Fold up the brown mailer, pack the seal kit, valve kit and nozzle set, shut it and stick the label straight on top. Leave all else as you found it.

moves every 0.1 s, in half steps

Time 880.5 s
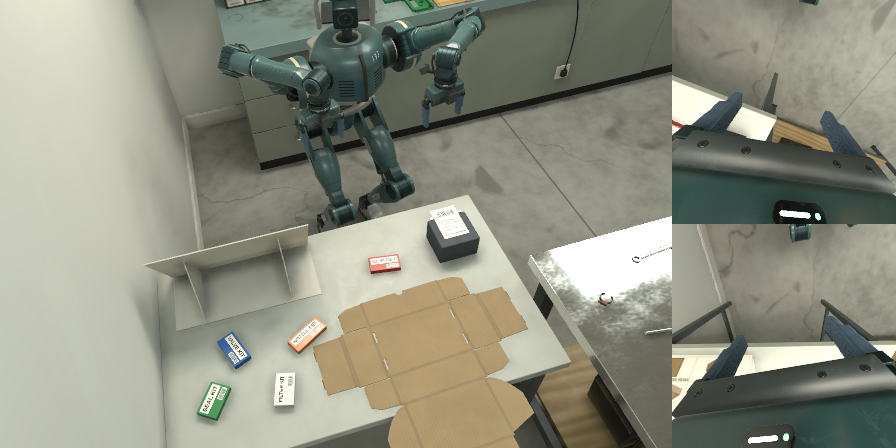C550 R472771565500600500589500546110e407719603 L565773585500600500589499546110e594730653

hold
R500498500 L500496500
R500490500e500490500 L500490500e500490500
R500478500e500478500 L500478500e500478500
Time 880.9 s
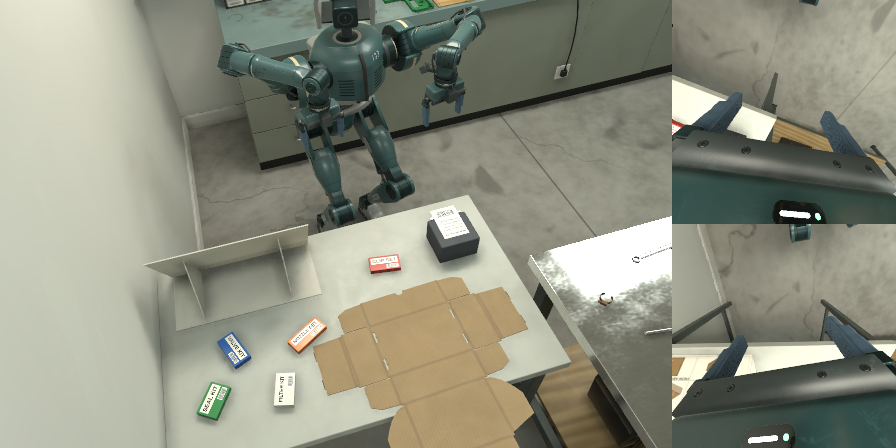C550 R472770565500600500589500546110e407718603 L565772585500600500589499546110e593730653

R500468500e500466500 L500468500e500466500
R500460500e500460500 L500460500e500460500
R500450500e501456502 L500452500e497456499
R500448500e501456502 L500448500e497456499
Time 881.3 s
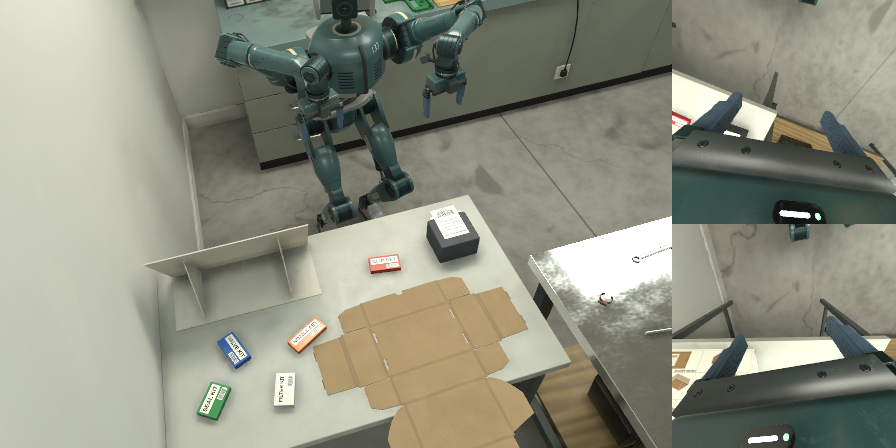C550 R472761565500600500589500546110e407710603 L565763585500600500589499546110e593722653

R500454500e500458500 L500454500e497458499
R500458500e500458500 L500458500e500458500
R500460500e500458500 L500460500e500458500
R500458500e500458500 L500458500e500458500
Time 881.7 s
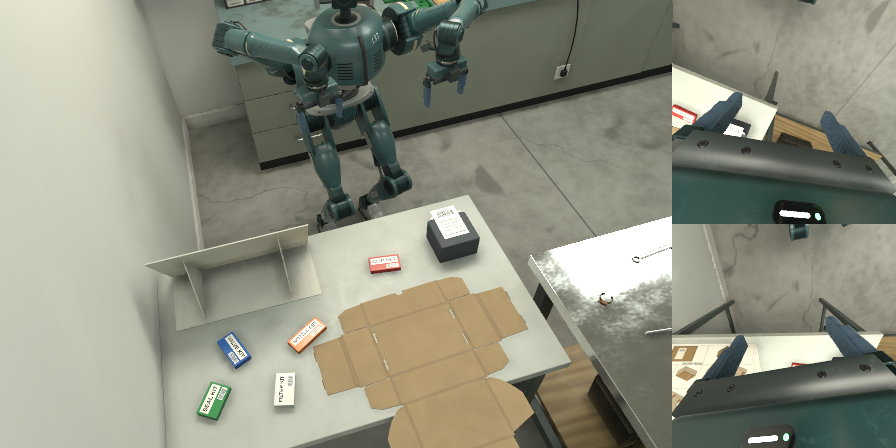C550 R472750565500600500589500546110e407701603 L565752585500600500589499546110e593712653

R500460500e500458500 L500460500e500460500
R500458500e500458500 L500458500e500458500
R500460500e500458500 L500460500e500458500
R500458500e500458500 L500458500e500458500
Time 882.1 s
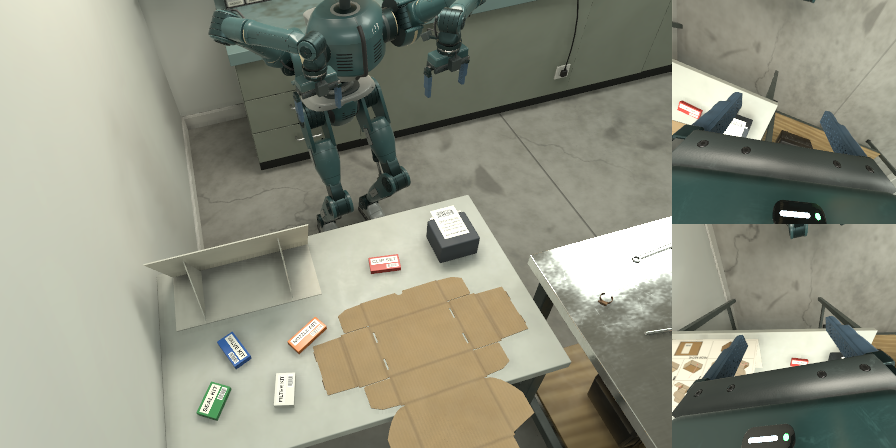C550 R472741565500600500589500546110e407692603 L565743585500600500589499546110e593703653

R500458500e500458500 L500458500e500458500
R500458500e500458500 L500458500e500458500
R500458500e500458500 L500458500e500458500
R500460500e500458500 L500460500e500458500
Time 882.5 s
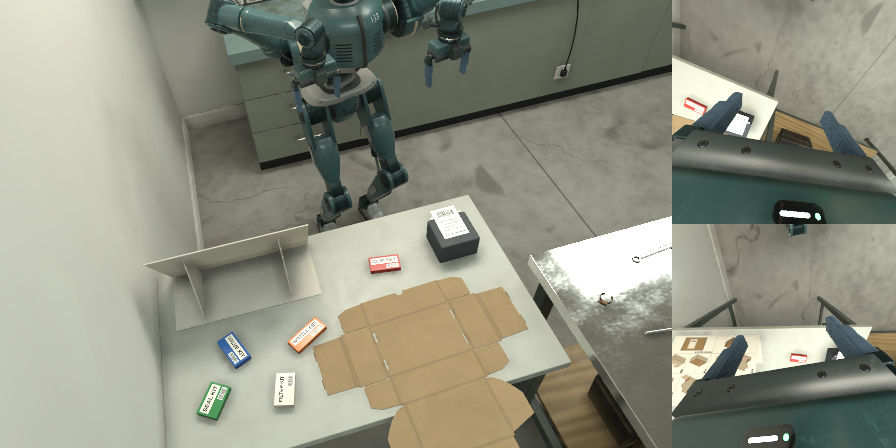C550 R472732565500600500589500546110e407683603 L565734585500600500589499546110e593694653

R500458500e500458500 L500458500e500458500
R500458500e500458500 L500458500e500458500
R500458500e500458500 L500458500e500458500
R500460500e500460500 L500460500e500460500
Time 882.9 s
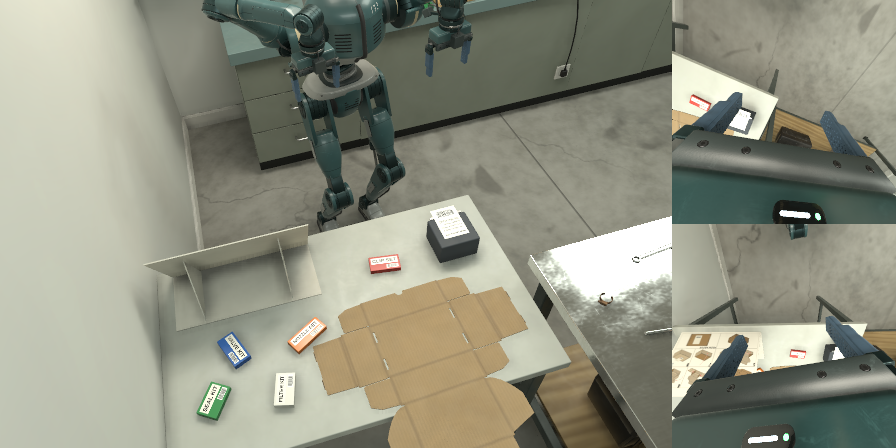C550 R472724565500600500589500546110e407674603 L565726585500600500589499546110e593685653

R500462500e499460498 L500462500e502462499
R500468500e498460496 L500468500e504462500
R500478500e498468496 L500478500e504468500
hold
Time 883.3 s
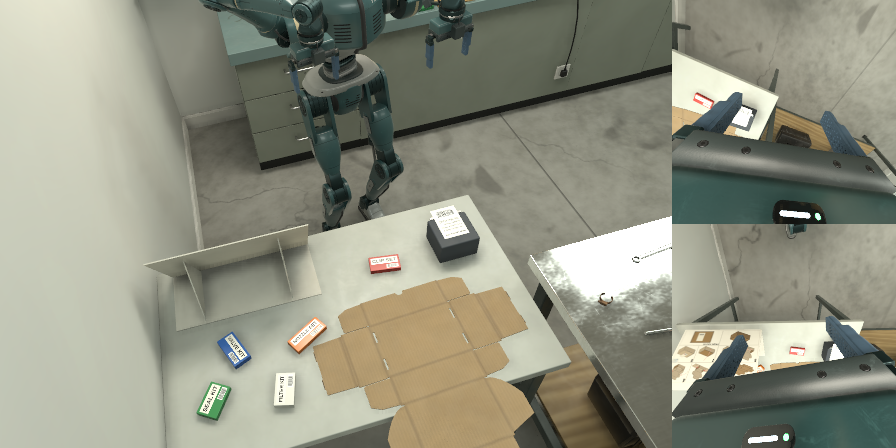C550 R472718565500600499589500546110e407666603 L565719585501600500589499546110e594677653

R500498500
hold
hold
hold
hold
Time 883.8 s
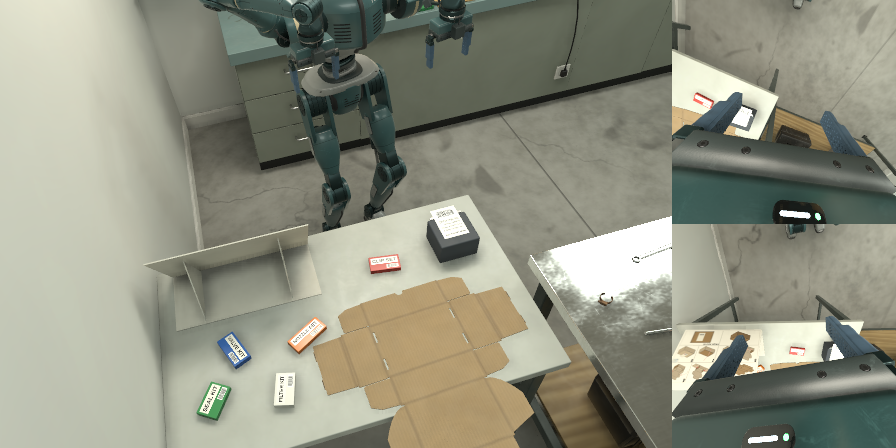C550 R472717565500600500589500546110e407666603 L565719585500600500589499546110e594677653

B502499499
B507495498
B515491496
B522486494
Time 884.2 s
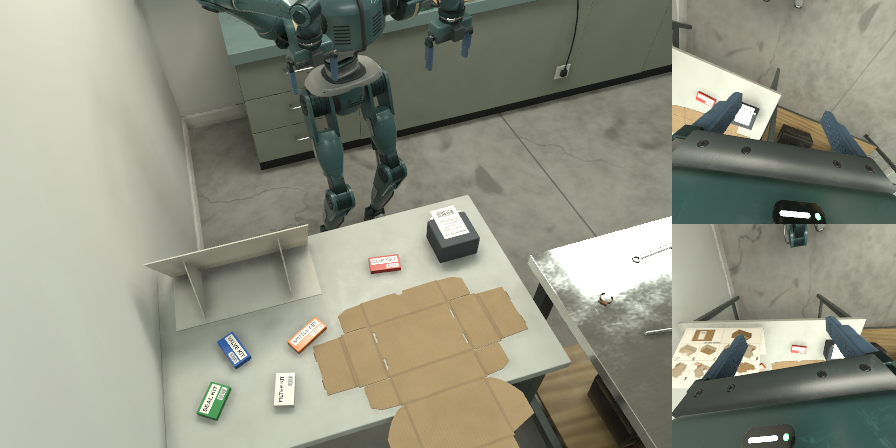C550 R471717561500600499589500546110e406665600 L564719580500600500589500545110e593677649

B529482492
B535479490
B540475488
B545472486
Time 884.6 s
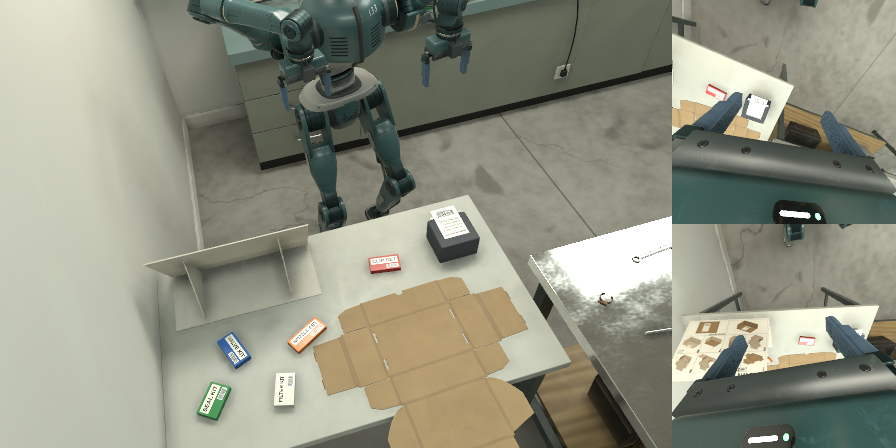C550 R466717543500600499590500543110e403665586 L559719559500600500591500542110e591677629

B550469485
B554466484
B556464484
B559463483
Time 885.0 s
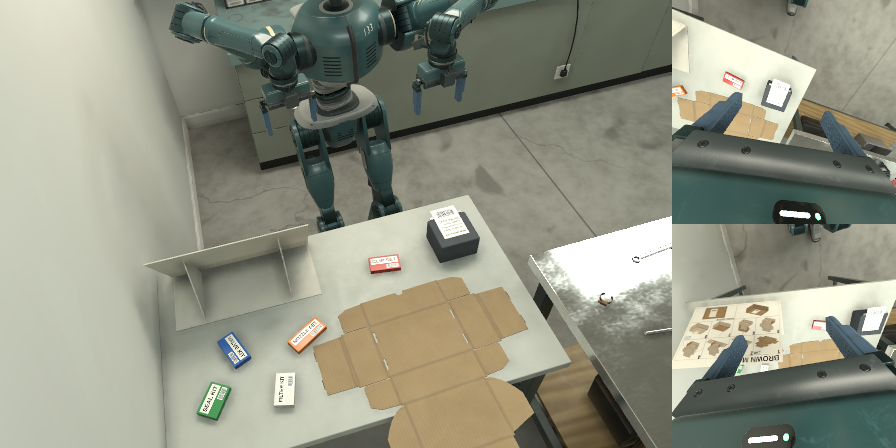C550 R456717517500600499592500538110e395666563 L550719529500600500593499538110e586677598

B560462483
B561462482
B561461482
B560462482
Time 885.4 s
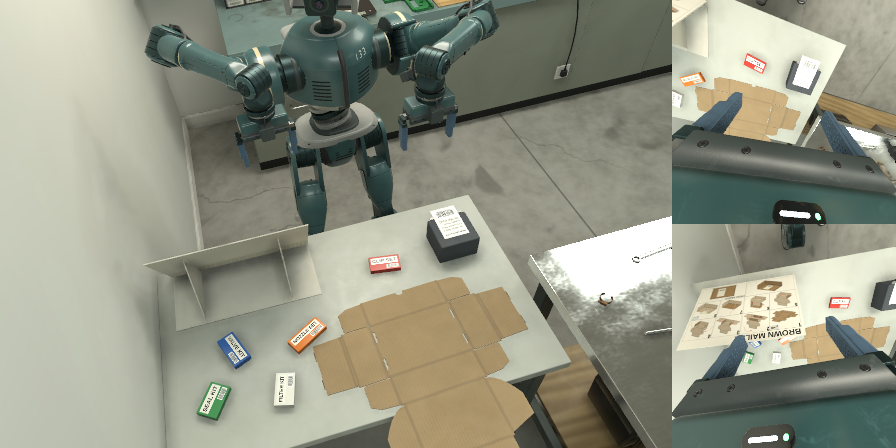C550 R444717488500600500594500533110e386666538 L539719495500600500594499533110e578677563

B559463483
B556465484
B552467485
B548470486
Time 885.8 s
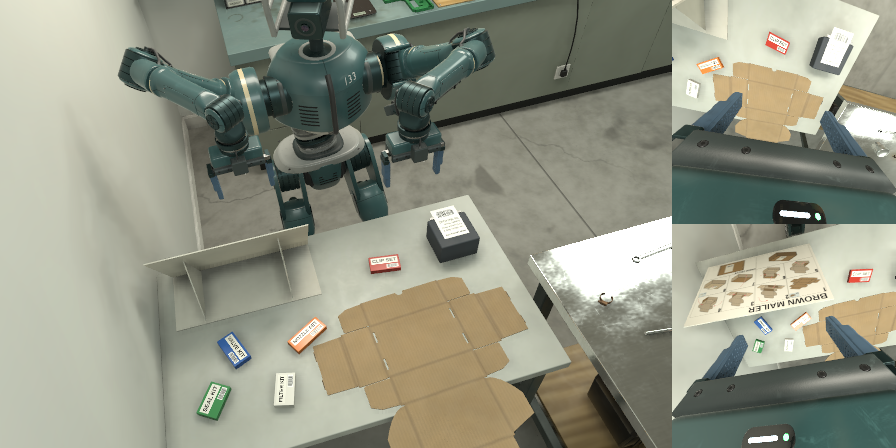C550 R432717462500600500596500529110e377666514 L527719465501600500596499528110e569677530

B544473487
B539476488
B533480490
B526484492
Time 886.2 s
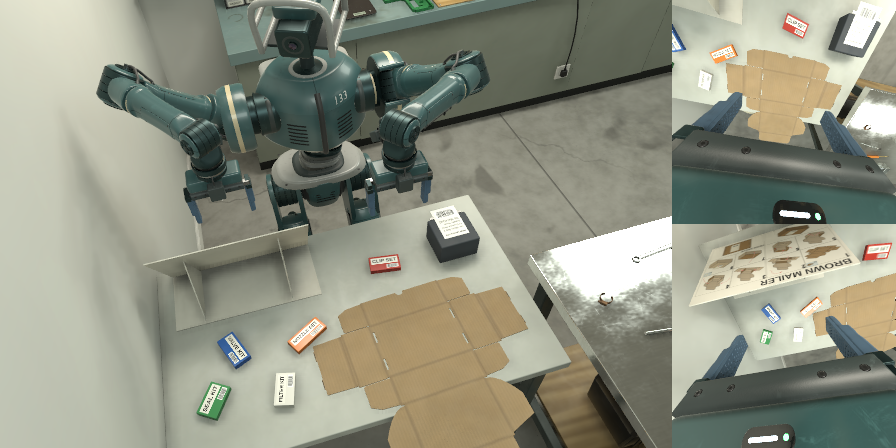C550 R424718447500600500597500526110e369666499 L519719447501600501597499525110e562677507

B520488495
B513492497
hold
hold
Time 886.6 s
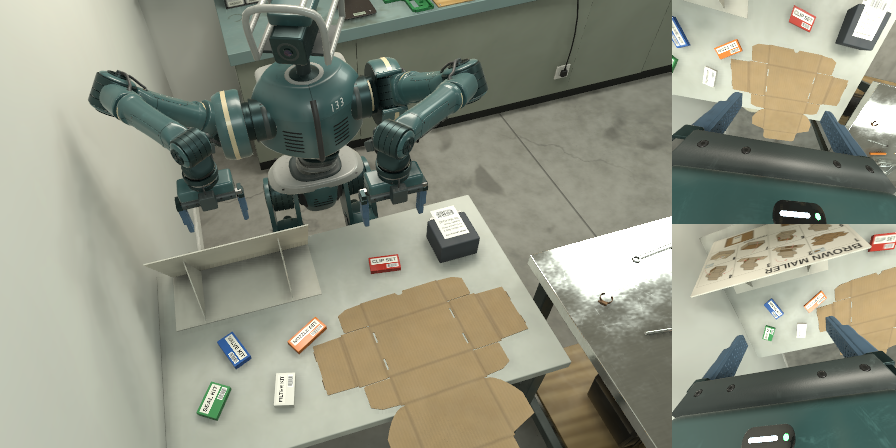C550 R421718441500600500597500525110e366666493 L516719439501600501597499524110e559677499

hold
hold
hold
R466502490
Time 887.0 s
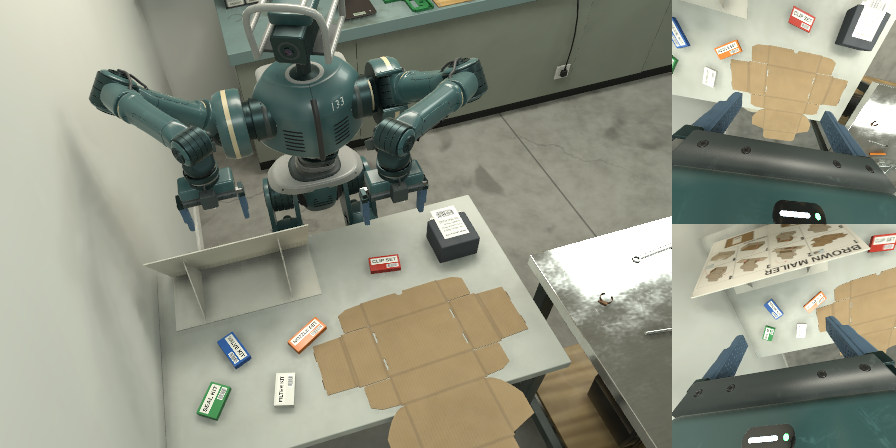C550 R421717441500600500597500525110e366666493 L516719440501600500597499524110e560677500

R434500484
R409500479
R398502475
R402502475
